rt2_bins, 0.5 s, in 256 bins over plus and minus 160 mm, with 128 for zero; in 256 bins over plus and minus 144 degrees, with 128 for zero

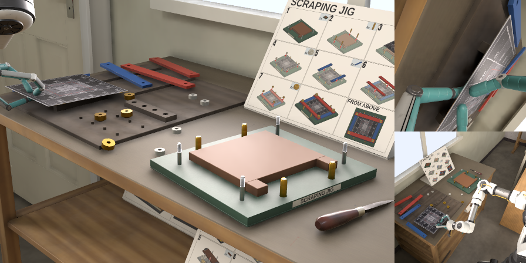R 686 -99 20, 78 -22 -58, 56 -15 82, 21, tips 0 12 191, 15 12 167, -15 12 167. Base. Camera -371 -1219 508, 79 49 -36, 53 -85 0

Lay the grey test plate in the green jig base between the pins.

0 128 128 176 128 128 128 210 128 128 128 128 128 128 128 128 128 128 128 128
